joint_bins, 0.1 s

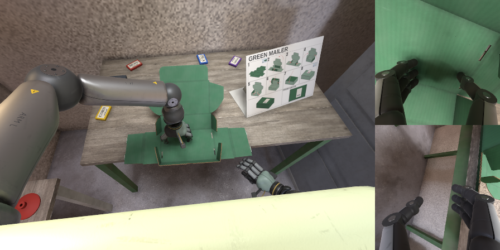R joints 12 60 -100 83 50 14 56, 344 -298 730, 72 53 -44, 36 26 90, 58, tips 0 -39 145, 23 37 147, 0 37 146, -23 37 146. L joints 79 7 -115 82 -61 -12 88, 490 5 821, 8 -1 -100, -21 98 -2, 80, tips 0 49 145, 23 -48 146, 0 -48 146, -23 -48 146. Torso joints 827. Base. Head -6 58. Camera 117 -9 1539, 52 -5 -85, -10 -99 0

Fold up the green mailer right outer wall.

131 130 129 130 124 127 128 118 128 128 128 128 128 128 128 128 128 128 128 128 128 128 128 128 128 128 128 175 128 129 128 128 128 128 128 128 128 128 128 128 128 128 128 128 128 128
